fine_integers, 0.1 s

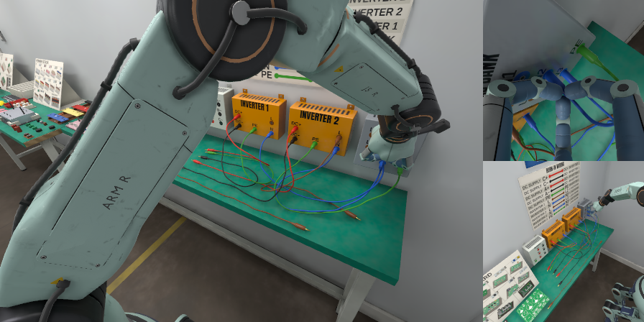R 603 -304 157, 61 -1 -80, -80 -5 -60, 5, tips 0 -10 131, 10 5 132, -10 5 131. Camera -2 -275 519, 66 47 -58, 54 -84 -6
60287,-30356,15729,-18986,18122,-6489,533,0,-1031,13057,958,507,13153,-961,504,13127

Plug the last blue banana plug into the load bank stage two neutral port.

59541,-30349,16229,-18988,18122,-6490,2056,0,-2031,13357,1658,907,13253,-1561,904,13227
